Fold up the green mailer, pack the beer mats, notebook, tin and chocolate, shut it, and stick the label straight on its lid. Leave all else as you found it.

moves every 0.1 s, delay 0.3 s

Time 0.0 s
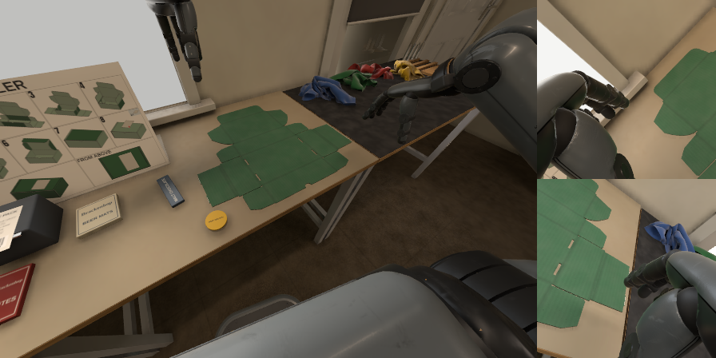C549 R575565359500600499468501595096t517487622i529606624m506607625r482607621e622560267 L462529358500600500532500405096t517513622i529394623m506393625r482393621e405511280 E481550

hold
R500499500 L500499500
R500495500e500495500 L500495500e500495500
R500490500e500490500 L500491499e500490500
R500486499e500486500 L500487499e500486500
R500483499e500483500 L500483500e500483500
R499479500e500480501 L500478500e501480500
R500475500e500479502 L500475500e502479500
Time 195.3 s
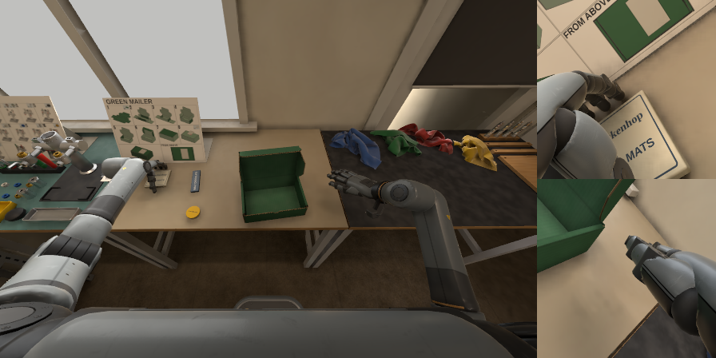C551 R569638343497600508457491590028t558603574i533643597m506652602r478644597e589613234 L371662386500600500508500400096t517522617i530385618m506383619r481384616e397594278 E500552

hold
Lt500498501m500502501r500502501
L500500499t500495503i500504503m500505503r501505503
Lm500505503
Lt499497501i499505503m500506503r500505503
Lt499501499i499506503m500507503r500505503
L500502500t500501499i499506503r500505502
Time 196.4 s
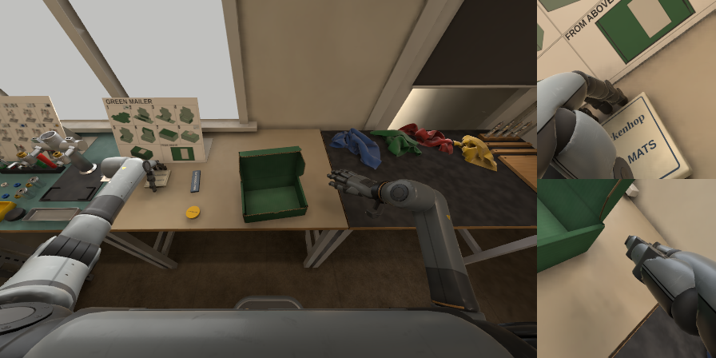C551 R569638343497600508457491590028t558603574i533643597m506652602r478644597e589613234 L371662386500600501508501400096t517519618i529393623m506387622r482393621e397594278 E500552

Lt500496502i500503501m500507502r500505500
Lt500496502i499507501r501505500
Lt500496501m500507501r501506500
Lt500501500r500501500
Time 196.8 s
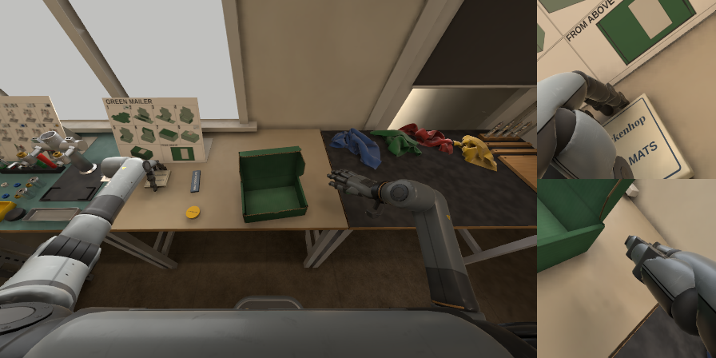C551 R569638343497600508457491590028t558603574i533643597m506652602r478644597e589613234 L371661386500600501508501400096t517514621i529396624m506389623r483400621e396594278 E500552

Li500498500r500499500
Lt500493502i500501500m500499500
L500505498t500489504i500504501m500501501
Lt500486504i500506501m500502501
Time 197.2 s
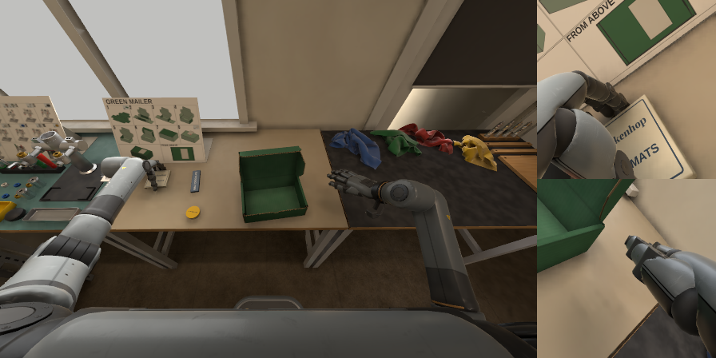C551 R569638343497600508457491590028t558603574i533643597m506652602r478644597e589613234 L371661386500600501508501400096t517514621i528401625m506392623r483403621e396594278 E500552

Lt500488503i500506501m500504501r500502501
Lt500490502i499507501r500503501
Lt500491502r500504501
Lr500503501
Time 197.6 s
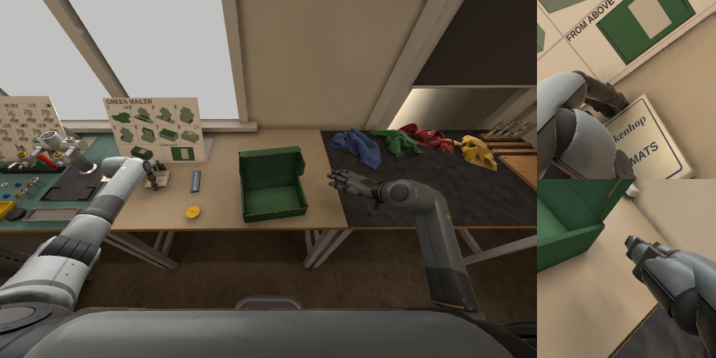C551 R569638343497600508457491590028t558603574i533643597m506652602r478644597e589613234 L371661386500600501508501400096t517509623i528400625m506390623r483400621e396594278 E500552

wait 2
L500501498
L500496497
L501487496
L504475494
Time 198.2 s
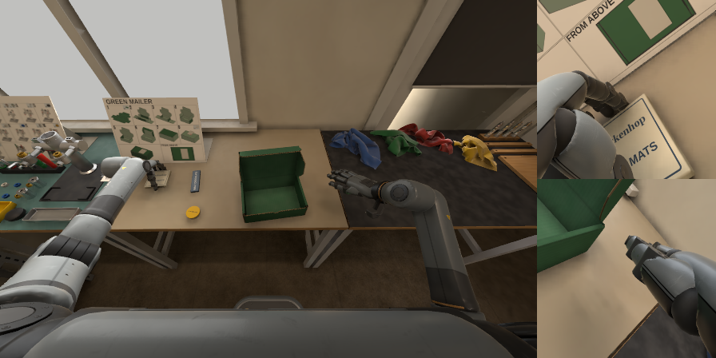C551 R569638343497600508457491590028t558603574i533643597m506652602r478644597e589613234 L371661386500600501508501400096t517509623i528401625m506391623r483401621e396594278 E500552

L512465483
L520460472
L531466467t501492502m500499500r500501500
L540476467
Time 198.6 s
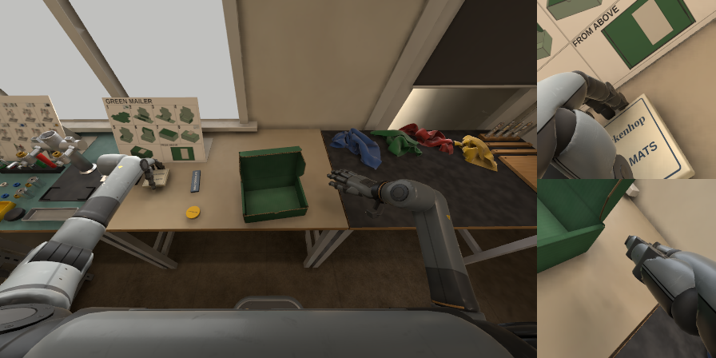C551 R569638342497600508457491590028t558603574i533643597m506652602r478644597e589612233 L373654383500600500508500400095t517509623i528401625m506394624r483401621e392593270 E500552

L547487470
L551493472500499499500
L553496472
L553497472499499499500
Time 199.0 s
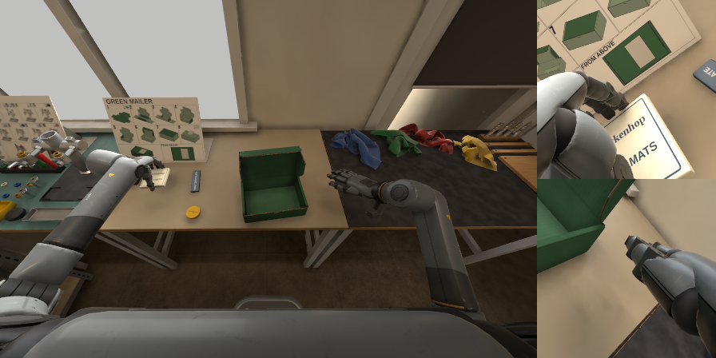C551 R569638343497600508457491590028t558603574i533643597m506652602r478644597e589612234 L387641369499600500509500400096t517509623i528401625m506394624r483401621e388595253 E500552

L552497472
L552497472
L553497472500499500500
L553497472
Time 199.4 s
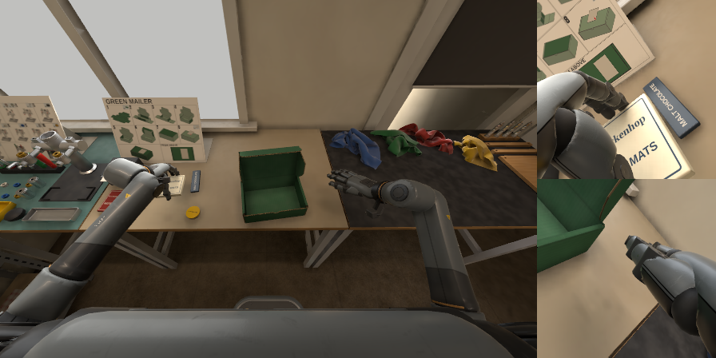C551 R569638343497600508457491590028t558603574i533643597m506652602r478644597e589612234 L410639357500600500510500401096t517509623i528401625m506394624r483401621e392600244 E500552

L553497472e513511494
L553496472499499500500e514511497
L552497472e517512498
L552497473e519513501
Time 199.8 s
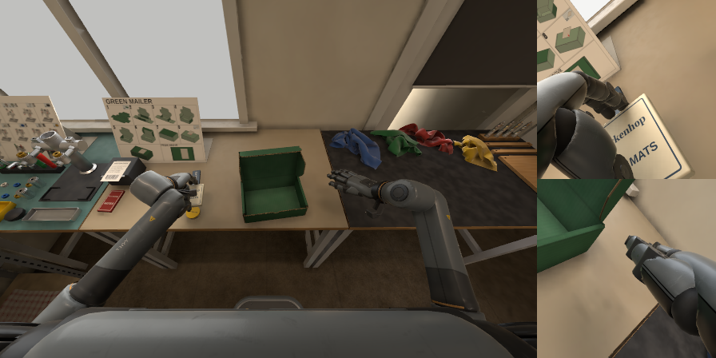C551 R569638343497600508457491590028t558603574i533643597m506652602r478644597e589612234 L436637343500600501512501401096t517509623i528401625m506394624r483401621e397606239 E500552

L554497477499500499500i499507502r500502500e523515507
L555496483499499499500e528517515
L557498494e533517525
L558499505e538515533
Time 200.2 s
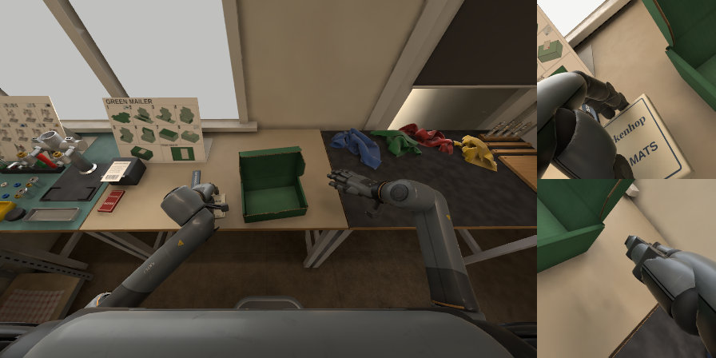C551 R569638343497600508457491590028t558603574i533643597m506652602r478644597e589612234 L456636332500600500513500401096t517509623i528401625m506394624r483401621e406612239 E500552

L557499512500500500500e542512536
L556499516e543507536
L555500522e542502538
L552501528e531492548
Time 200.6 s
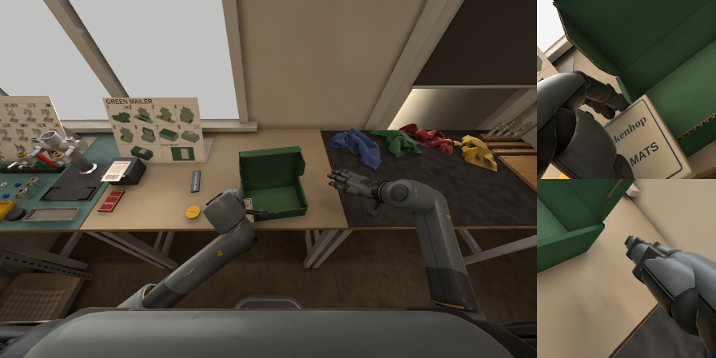C551 R569638343497600508457491590028t558603574i533643597m506652602r478644597e589613234 L481635331500600500514500401096t517509623i528401625m506394624r483401621e423618253 E500552

L548503533e519481559
L542506536e512473561
L526513535e506476545
L510517531e503486524
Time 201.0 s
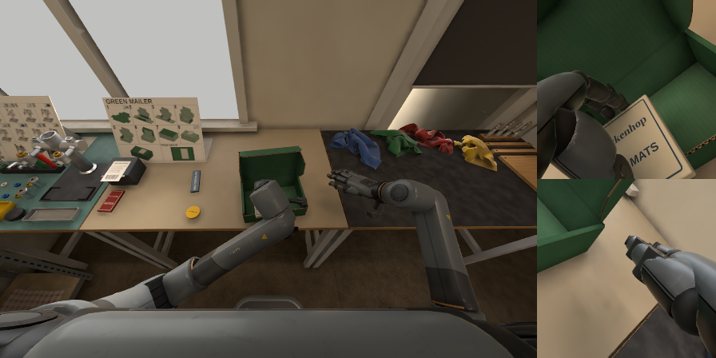C551 R569638343497600508457491590028t558603574i533643597m506652602r478644597e589612234 L505635341499600500514500401096t517510623i528401625m506394624r483401621e437615274 E500552

L501512518e501495508
Le499499501
L498501500
L499501500
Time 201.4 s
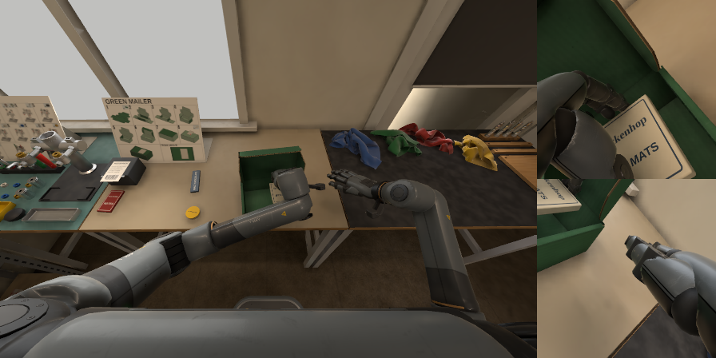C551 R569638342497600508457491590028t558603574i533643597m506652602r478644597e589612233 L515641355499600500514500401096t517509623i528401625m506394624r483401621e440608287 E500552

L500504500
L500519500
L500536500
L499540499
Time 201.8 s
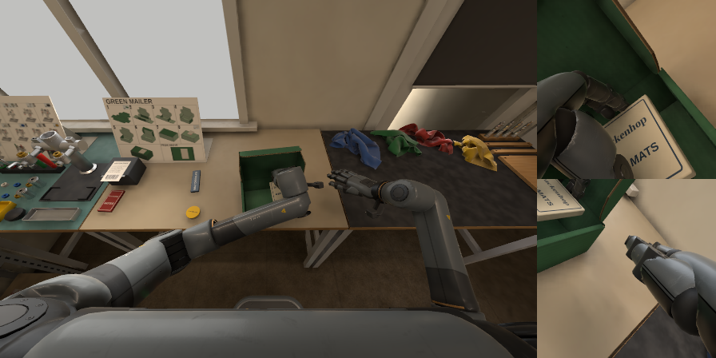C551 R569638343497600508457491590028t558603574i533643597m506652602r478644597e589612234 L515641356500600500514500401096t517509623i528401625m506394624r483401621e439608287 E500552

L499535499
L500525499
L500514500
L500506500e498499501
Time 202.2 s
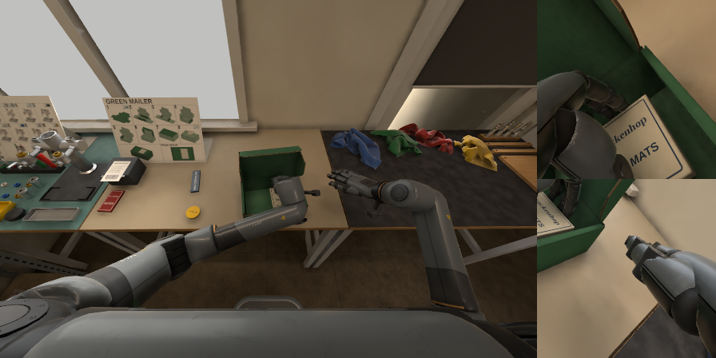C551 R569638343497600508457491590028t558603574i533643597m506652602r478644597e589612234 L515656355500600500514500401096t517510623i528401625m506394624r483401621e440610284 E500552

L499505499
hold
hold
L500500501500500500500
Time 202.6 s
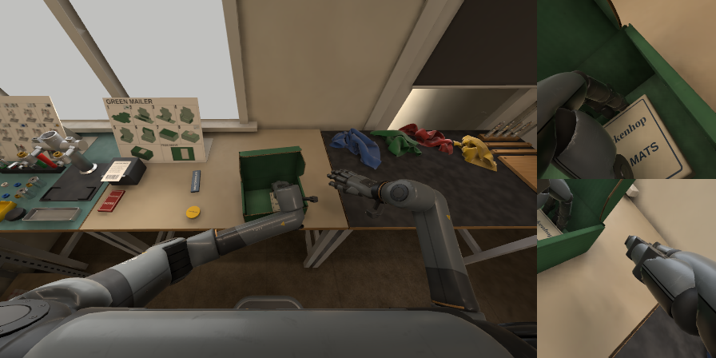C551 R569638343497600508457491590028t558603574i533643597m506652602r478644597e589613234 L515660356500600501514501401096t517509623i528401625m506393624r483401621e440610284 E500552

hold
hold
hold
L500500500500500500500
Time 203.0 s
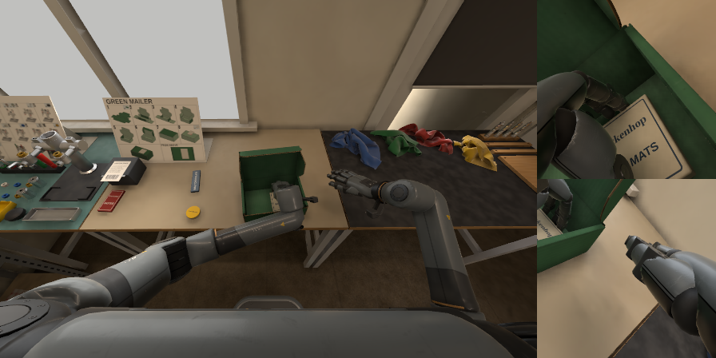C551 R569638343497600508457491590028t558603574i533643597m506652602r478644597e589613234 L515660356500600502514502401096t517510623i528401625m506393624r483401621e440610284 E500552

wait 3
Lt500493502r500502500
Lt500497501i500503501r500501500
Lt500499500i500499500r500499500
Lt500501500m500499500
Li500499500m500498500r500498500
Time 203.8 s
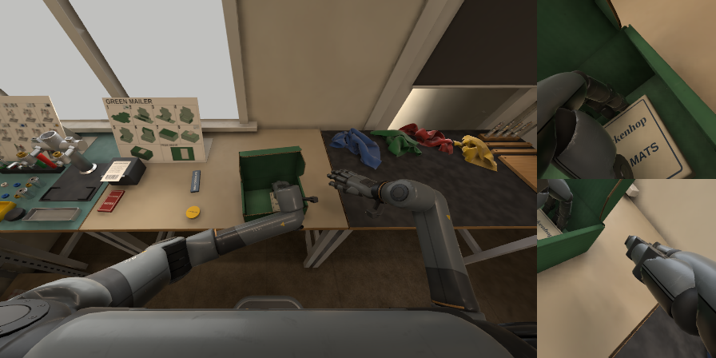C551 R569638343497600508457491590028t558603574i533643597m506652602r478644597e589612234 L515660356500600502514502401096t517510623i528401625m506393624r483401621e440610284 E500552

Lt500502500i500498500m500497499r500497500
Lt500503499i500497499m500496498r500496500
Lt501504498i501494498m500496498r499493499
Lt500502499m500499500
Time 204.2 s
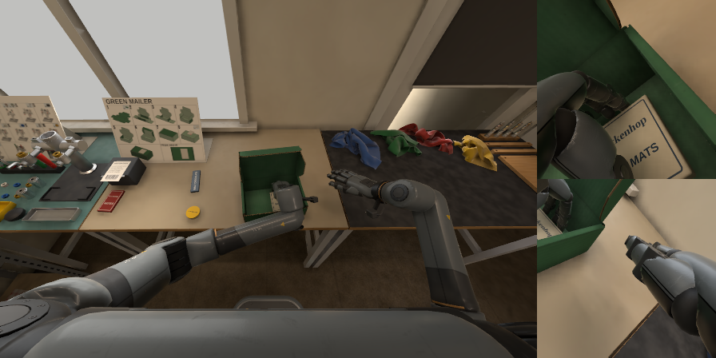C551 R569638343497600508457491590028t558603574i533643597m506652602r478644597e589613234 L515660356500600502514502401096t517512622i529398625m506392624r483399621e440610284 E500552

hold
Lt500499501m500501501
Lm500502501r500499500
hold
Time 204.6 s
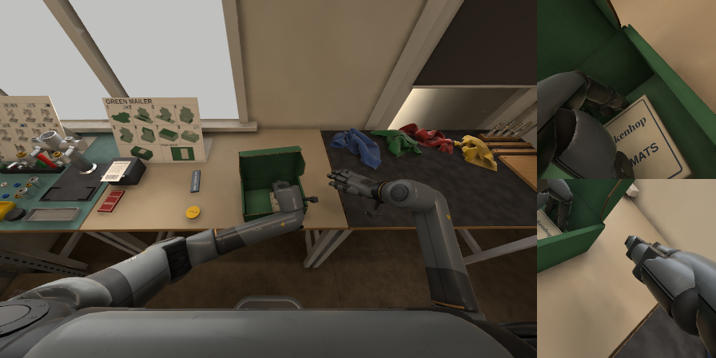C551 R569638343497600508457491590028t558603574i533643597m506652602r478644597e589612234 L515660356500600502514502401096t517516620i529393623m506389623r482393620e440610284 E500552

hold
hold
L499492500499500500500
L499479500498500500500
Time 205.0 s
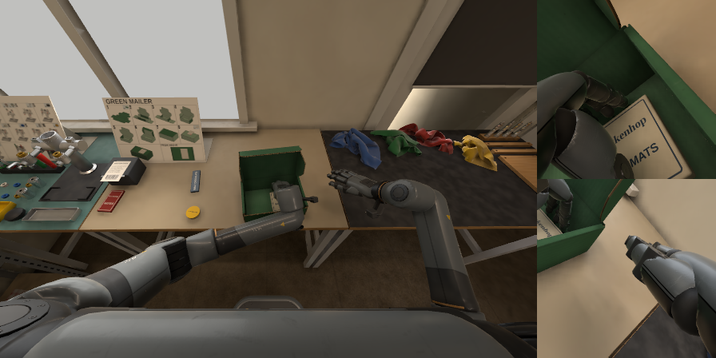C551 R569638343497600508457491590028t558603574i533643597m506652602r478644597e589612234 L515660356500600502514502401096t517515621i529392623m506391624r482391620e440610284 E500552

L499469500
L500466500
L500474500
L500488500
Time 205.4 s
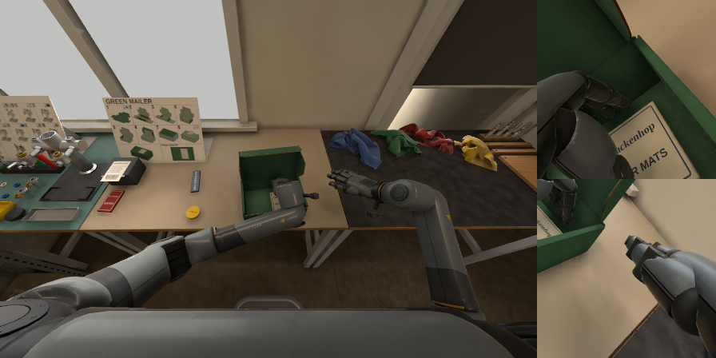C551 R569638343497600508457491590028t558603574i533643597m506652602r478644597e589612234 L514650356500600500514500401096t517515621i529392623m506391624r482391620e440610284 E500552

hold
hold
hold
hold
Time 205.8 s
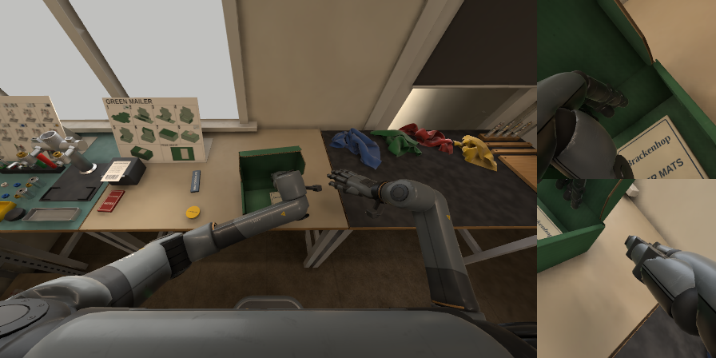C551 R569638343497600508457491590028t558603574i533643597m506652602r478644597e589613234 L514645356500600500514500401096t517515621i529392623m506391624r482391620e440609285 E500552

L500499499
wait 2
L499497497t500499500i500501500m500501500
L493483485t500494502i499506502m500506501r500505501e490502497
L486470471t500495502i499505502e482504491
L474474461t500497501i500502501e473507481
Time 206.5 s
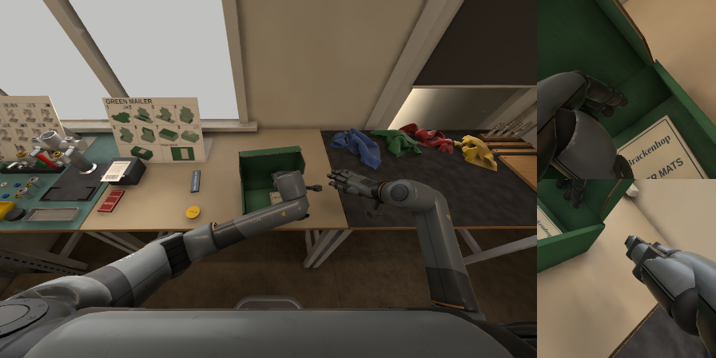C551 R569638343497600508457491590028t558603574i533643597m506652602r478644597e589613234 L514645355500600500514500401096t517515621i529392623m506391624r482391620e439609285 E500552

L463484458500499500500t500498501i500504501m500504500r500505500e465508473
L453494462i500502501m500499500e458506468
L447499469499497501500t500494502i500503501m500501500e454501465
L443502478499494501500t500498501i500501500m500502500e455496464
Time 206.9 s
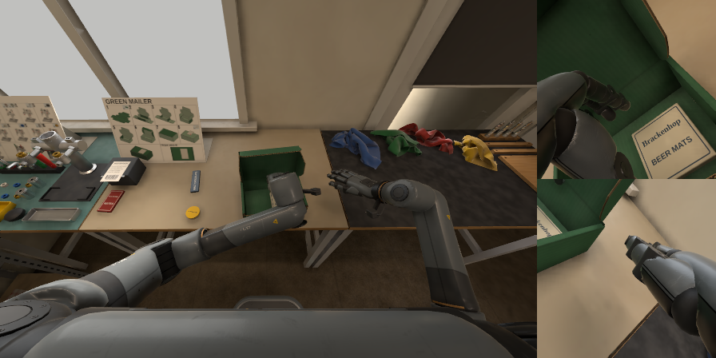C551 R569638343496600508457491590028t558603574i533643597m506652602r478644597e589613234 L504635340501600501515501401096t517510623i529398625m506397625r482397621e428612278 E500552

L440502484499492500500t500496501m500502500e457491464
L439502488500490500500t500494501i500502500m500502500e460488463
L439502492500488501500t500501500i500496499e465485464
L439503499499487501500t500501500e471483469
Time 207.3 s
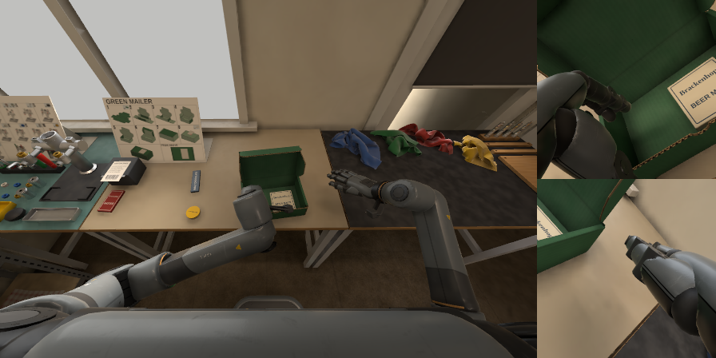C551 R569638343496600508457491590028t558603574i533643597m506652602r478644597e589613234 L483635330501600500521500402089t517506624i528402626m506399625r483400621e408610262 E500552

L439503505500485501500t500504499e476483474
L439503508500484501500i500496499e481485477
L440503510500483501500e485486480
L439503510500483501500e488487483
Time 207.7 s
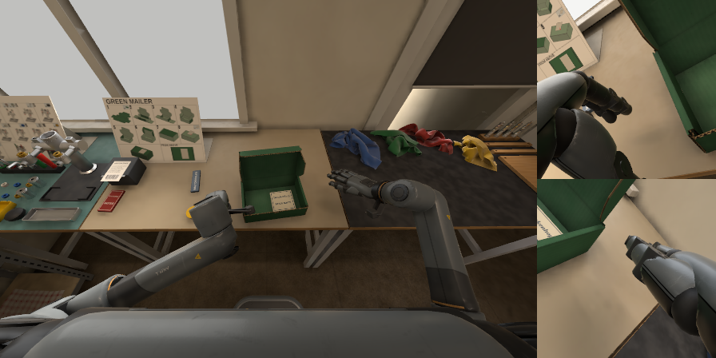C551 R569638343497600508457491590028t558603574i533643597m506652602r478644597e589613234 L456636328501600500538500408088t517505624i528400626m506400625r483400621e394603247 E500552

L439504509500483501500e490489485
L440504509500484501500e492491488
L440503510501484501500e494493491
L440503510501483501500e496494495
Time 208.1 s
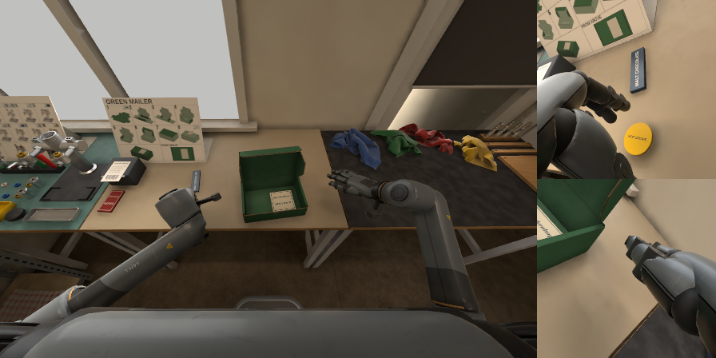C551 R569638343497600508457491590028t558603574i533643597m506652602r478644597e589613234 L429637332501600500560499420091t517506624i529398625m506400625r483400621e389597239 E500552

L440503509500483501500e497496499
L440503509500484501500e497497503
L440503510500484500500e498498506
L440503510500483500500e498498510
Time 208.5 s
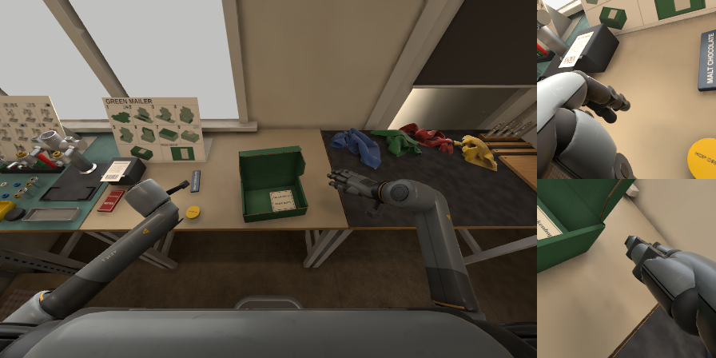C551 R569638343497600508457491590028t558603574i533643597m506652602r478644597e589613234 L403639336501600500578500438091t517506624i529398625m506400625r483400621e387595236 E500552

L440503510500483501500e498498513
L440503510500484501500e498498517
L440503510501484501500e498498520
L440504509501483501500e499497524
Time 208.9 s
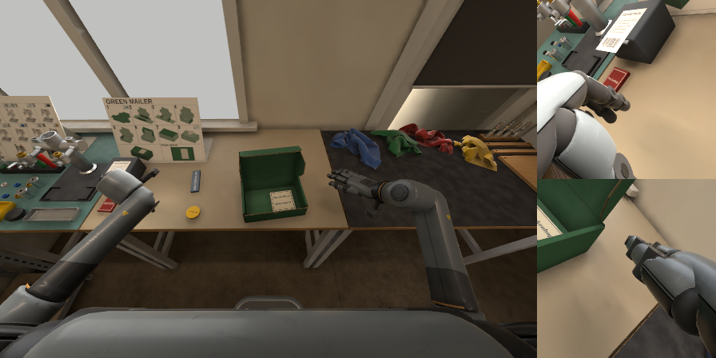C551 R569638343497600508457491590028t558603574i533643597m506652602r478644597e589612234 L373641341501600500593499462091t517507624i529398625m506400625r483400621e386594241 E500552

L441505510500484501500e500496529
L448513515500488501500e503496535
L456521520500492501500
L468525522500495501500
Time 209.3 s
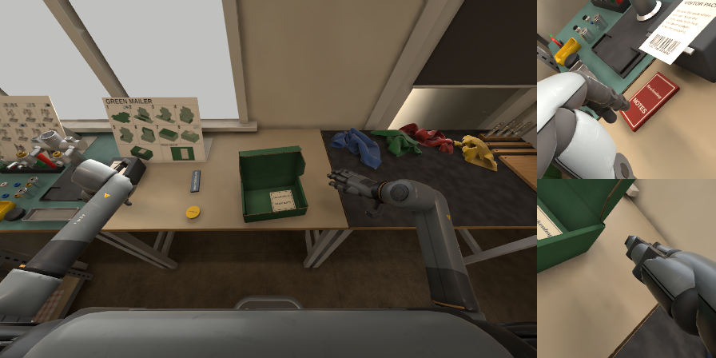C551 R569638343497600508457491590028t558603574i533643597m506652602r478644597e589613234 L349642345501600500599499484091t517507624i529398625m506400625r483400621e385592251 E500552

L480525521
L491515513
L498504505501501502500
L501500500
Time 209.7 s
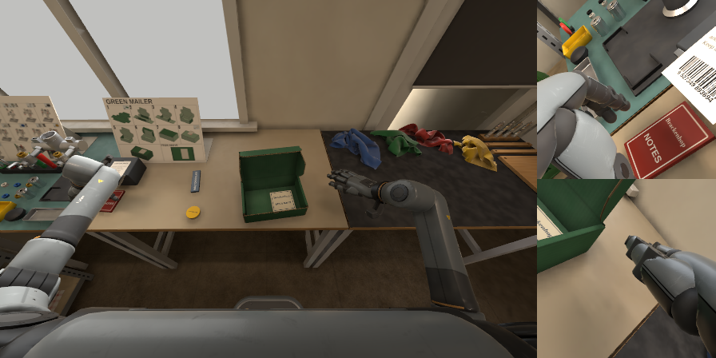C551 R569638343497600508457491590028t558603574i533643597m506652602r478644597e589613233 L332651353502600500600498495091t517507624i529398625m506400625r483400621e390591269 E500552

hold
hold
L501503501
L502505501
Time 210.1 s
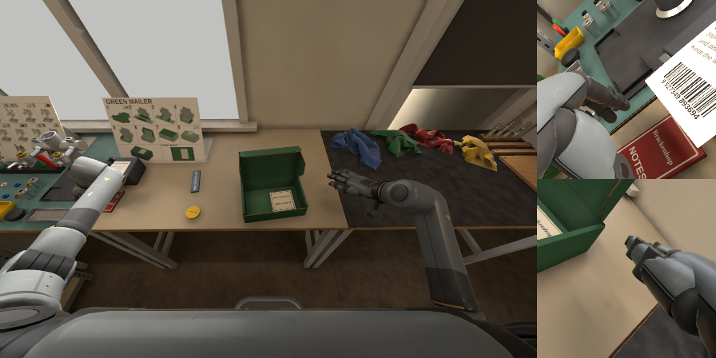C551 R569638343497600508457491590028t558603574i533643597m506652602r478644597e589613234 L330654355500600500600500495091t517507624i529398625m506400625r483400621e390592270 E500552

L503505500
L503504500
L502505500
L501505500
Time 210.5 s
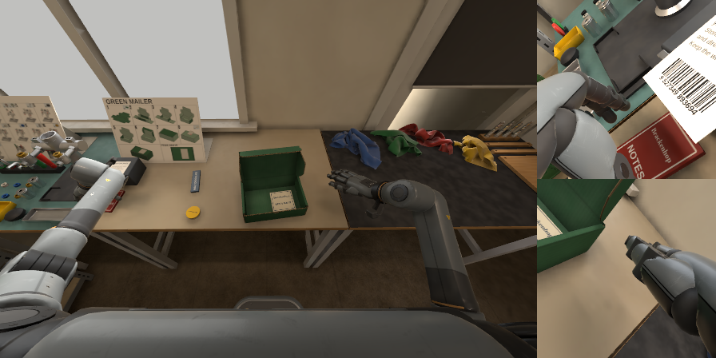C551 R569638343497600508457491590028t558603574i533643597m506652602r478644597e589613234 L331655355500600500600500494091t517507624i529398625m506400625r483400621e391592270 E500552

L501506500
L501506500
L501505500
L500505500
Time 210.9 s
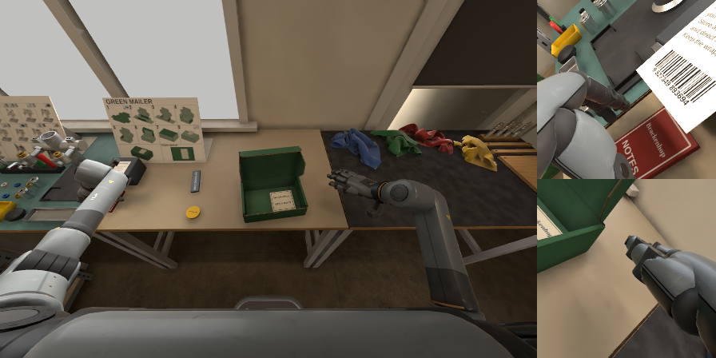C551 R569638343497600508457491590028t558603574i533643597m506652602r478644597e589613234 L332657355500600500600500494091t517507624i529398625m506400625r483400621e391593270 E500552

L500506500
L500506500
L500505500
L500500500
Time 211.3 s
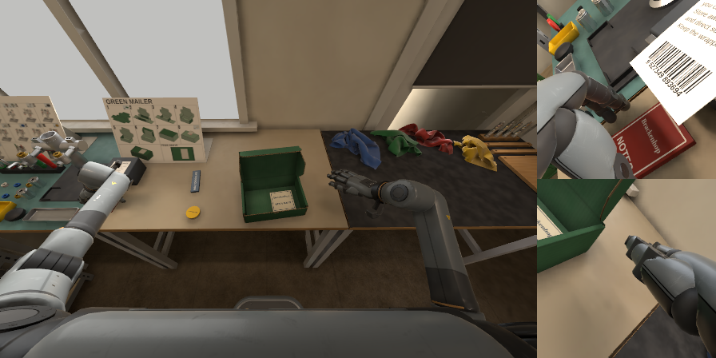C551 R569638343497600508457491590028t558603574i533643597m506652602r478644597e589613234 L332660355500600500600500494091t517507624i529398625m506400625r483400621e392593271 E500552

hold
hold
hold
hold
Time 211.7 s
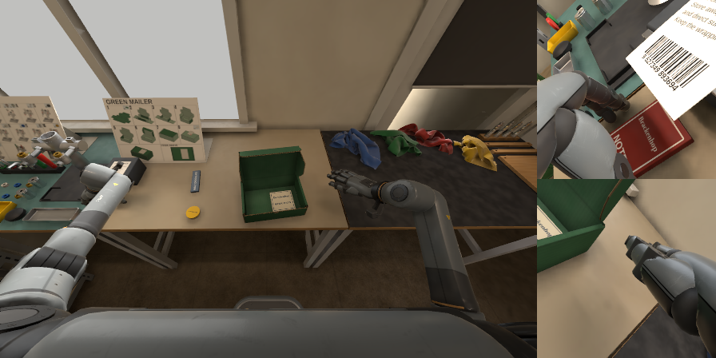C551 R569638343497600508457491590028t558603574i533643597m506652602r478644597e589613234 L332661355500600501600500494091t517507624i529398625m506400625r483400621e392593272 E500552

Lm500499500
Lt500498500i500502500m500502500r500503500
Lt500495500i500504500m500505500r501506500
Li500504500
Lt500496500i500504500m500505500r501506500
Lt500496500i500504500m500505500r501505500
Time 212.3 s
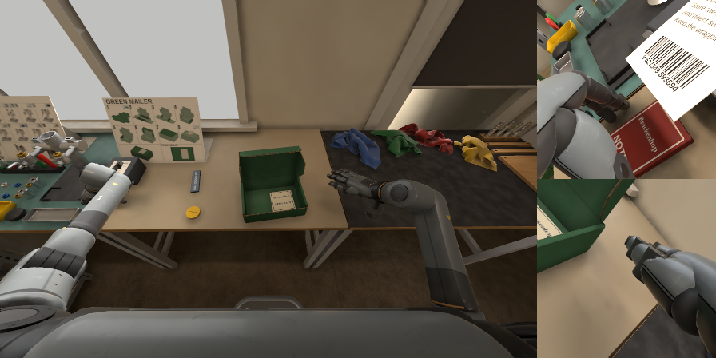C551 R569638343497600508457491590028t558603574i533643597m506652602r478644597e589613234 L332661355500600500600500494089t517505624i528399625m506401625r483402621e393593272 E500552

Lt500496500i500504500m500505500r501505500
Lt499496500i500504500m500505500r501505500
Lt499496500i500504500m500505500r500505500
Lt500496500i500504500m500505500r500505500
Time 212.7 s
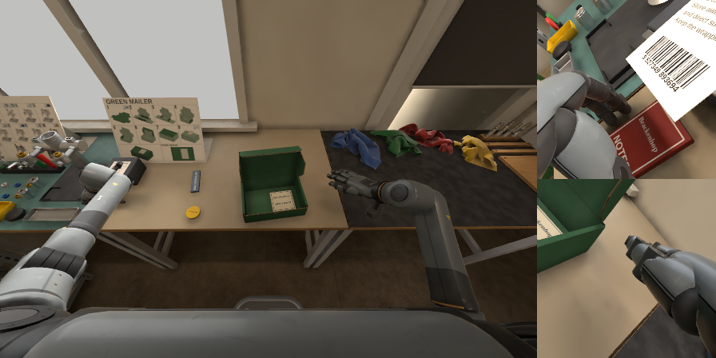C551 R569638343497600508457491590028t558603574i533643597m506652602r478644597e589613234 L332661355500600500600500494077t517499624i528405625m506407624r483409621e393593272 E500552

Lt500496500i500504500m500505500r500505500
Lt500497500i500504500m500505500r500505500
Lt500497500i500504500m500505500r500505500
Lt500496500i500504500m500505500r500505500
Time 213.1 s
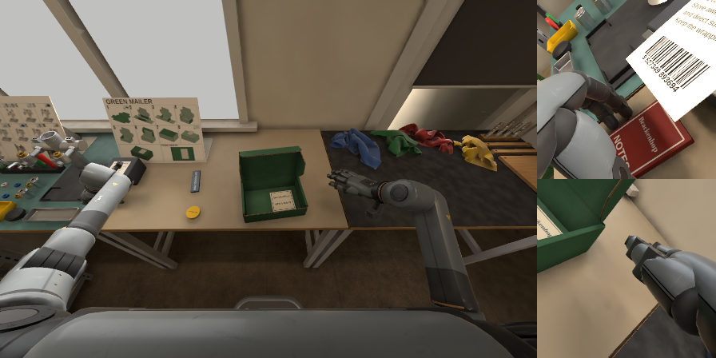C551 R569638343497600508457491590028t558603574i533643597m506652602r478644597e589613234 L332661355500600500600500494066t517494624i527411625m506413624r484416621e393593272 E500552

Li500504500m500505500r500505500
Lt500496500i500504500m500505500r500505500
Lt500501500i500504500m500501500r500499500
L500501499i500504500m500499500
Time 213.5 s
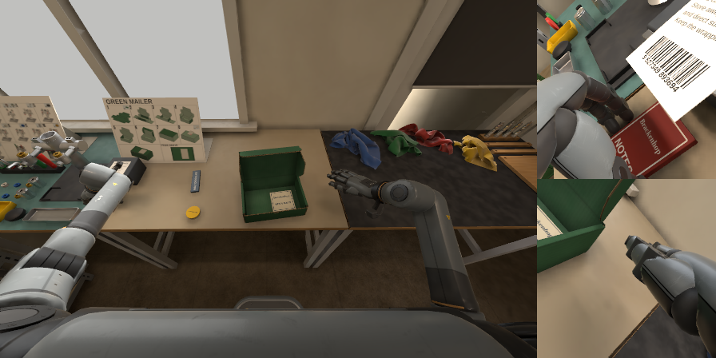C551 R569638343497600508457491590028t558603574i533643597m506652602r478644597e589613234 L332661355500600500600500494058t517491624i527415625m506418624r485421621e393593272 E500552

Li500505500
Li500500499m500501500
L500501500t500495500i500501500r500501500
Lt500491500i500503500m500503500
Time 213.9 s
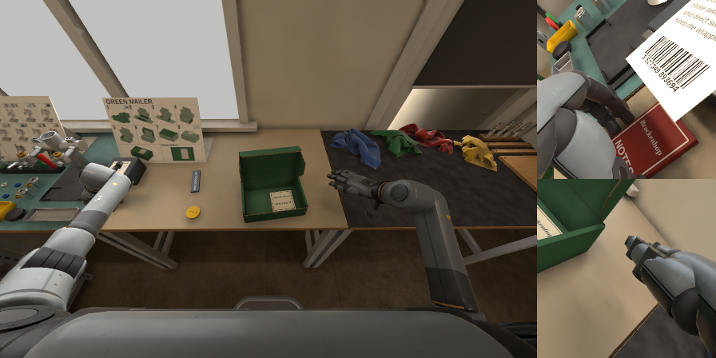C551 R569638343497600508457491590028t558603574i533643597m506652602r478644597e589613234 L332661355500600501600500494057t517492624i527419625m506419625r485421621e393593271 E500552

Lt500489500i500505500
Li500506499m500504499r500501500
hold
Lt501491499
Lr500501500
L500497500
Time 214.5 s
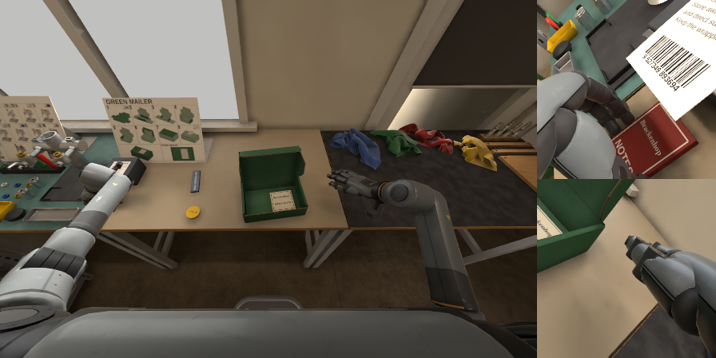C551 R569638343497600508457491590028t558603574i533643597m506652602r478644597e589613234 L332661355500600501600500494054t516490624i527420625m506420624r485421621e392593272 E500552

L501490499499500500500
L506475493
L514462485
L526460479500503500500
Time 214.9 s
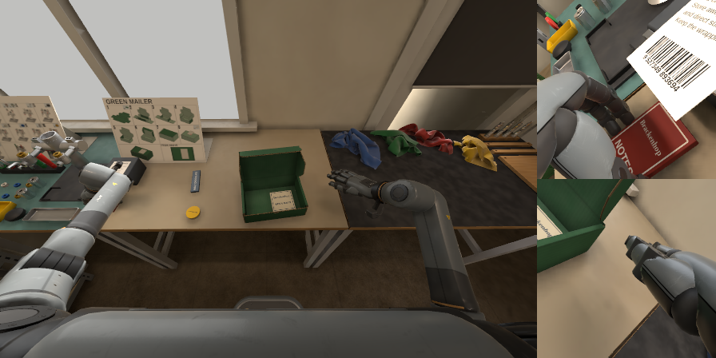C551 R569638343497600508457491590028t558603574i533643597m506652602r478644597e589613234 L332659355500600500600500494054t517491623i527420624m506420624r485422621e392593271 E500552

L536464478500506500500
L546476483500511500500e492500463
L554488488499515499500e496501468
L559496490499517499500e500503473
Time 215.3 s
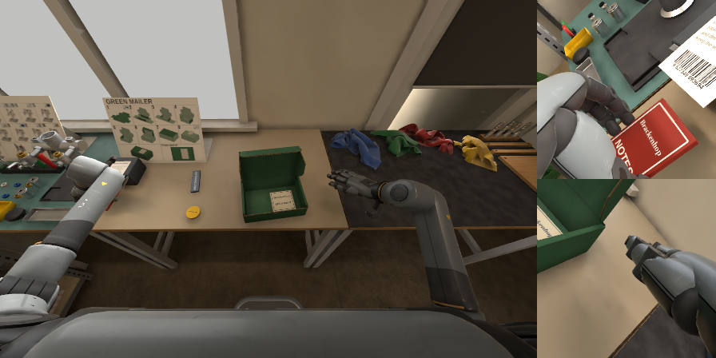C551 R569638343497600508457491590028t558603574i533643597m506652602r478644597e589613234 L343644347500600500600500490054t517491623i527420624m506420624r485422621e387593255 E500552

L559497491499517500500e502502477
L559498491499518499500e502502481
L560497491500518499500e502502484
L560498491500518499500e502502487
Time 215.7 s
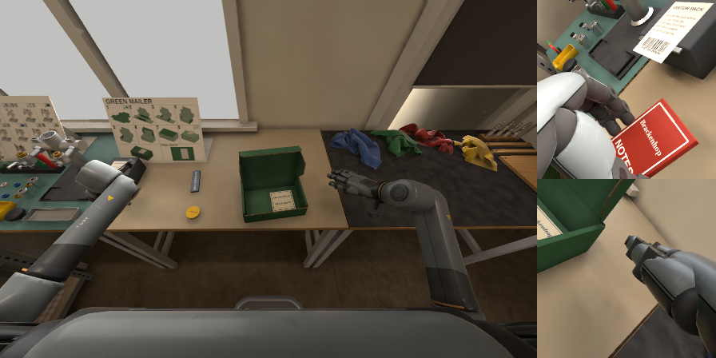C551 R569638343497600508457491590028t558603574i533643597m506652602r478644597e589612234 L367640342499600500594501467054t517491623i527420624m506420624r485422621e386594242 E500552

L560497492500518499500e502501491
L560498491499518499500e502501495
L559498491499517499500e502502499
L559497491500517499500e502504502
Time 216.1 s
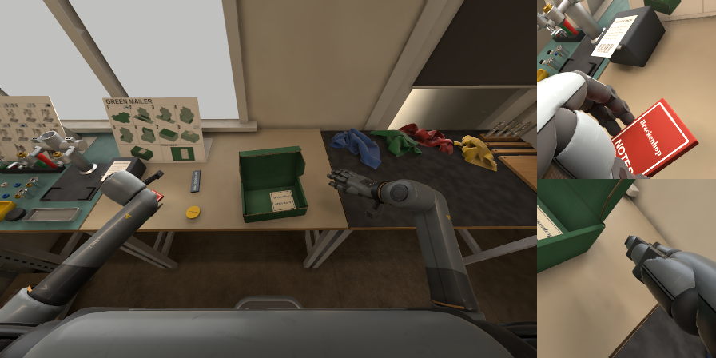C551 R569638343497600508457491590028t558603574i533643597m506652602r478644597e589613234 L393639338499600500582501443054t517491623i527420624m506420624r485422621e387595236 E500552

L559497492500518500500e503505505
L559497491500518500500e505506508
L558497491500517499500e506508511
L558497491500517499500e508510514
